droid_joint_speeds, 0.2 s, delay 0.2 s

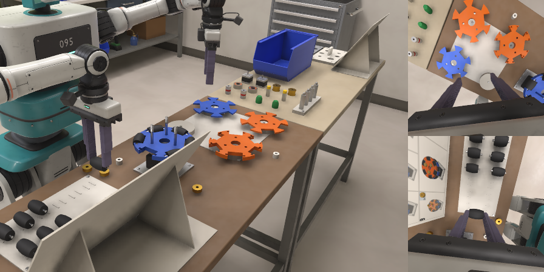R joints 97 41 -89 118 -82 93 -9, 380 -141 974, 0 0 -100, -100 6 0, 43. L joints 122 70 -105 105 -75 102 -112, 409 373 1053, 0 0 -100, 54 -84 0, 87. Torso joints 358. Base. Camera 1008 -764 1520, -41 78 -48, 87 49 6

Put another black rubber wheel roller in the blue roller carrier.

[0.10, -0.69, 0.07, -0.81, 0.07, 0.12, -0.09, 0.74, 0.00, 0.00, 0.00, -0.01, 0.00, 0.00, 0.00, 0.32, 0.000, 0.000, 0.000, 0.00]
